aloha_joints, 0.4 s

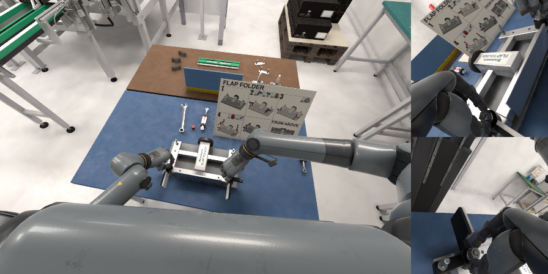R joints 43 56 -82 112 97 -50 -80, 329 -88 88, -3 5 -100, -60 80 5, 6, tips 17 30 123, 25 63 125, 6 44 75, -13 40 67. L joints -26 40 -27 123 25 -40 -8, 360 191 88, 5 -3 -100, -79 61 -6, 5, tips 17 -31 124, 25 -62 126, 6 -44 74, -13 -40 67. Torso joints 889. Base. Head 4 60. Camera 116 4 777, 50 3 -87, 7 -100 0
[-0.460, 0.697, -0.472, 2.146, 0.442, -0.693, -0.134, 0.06, 0.017, -0.031, 0.124, 0.025, -0.062, 0.126, 0.006, -0.044, 0.074, -0.013, -0.040, 0.067, 0.747, 0.972, -1.424, 1.947, 1.693, -0.879, -1.390, 0.07, 0.017, 0.030, 0.123, 0.025, 0.063, 0.125, 0.006, 0.044, 0.075, -0.013, 0.040, 0.067, 0.889, 0.000, 0.000, 0.000, 0.069, 1.048]

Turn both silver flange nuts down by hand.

[-0.461, 0.698, -0.472, 2.147, 0.443, -0.694, -0.134, 0.00, 0.018, -0.041, 0.121, 0.024, -0.050, 0.122, 0.006, -0.044, 0.072, -0.013, -0.040, 0.064, 0.747, 0.972, -1.424, 1.947, 1.692, -0.878, -1.389, 0.00, 0.018, 0.040, 0.121, 0.024, 0.051, 0.122, 0.006, 0.044, 0.072, -0.013, 0.040, 0.064, 0.889, 0.000, 0.000, 0.000, 0.069, 1.047]
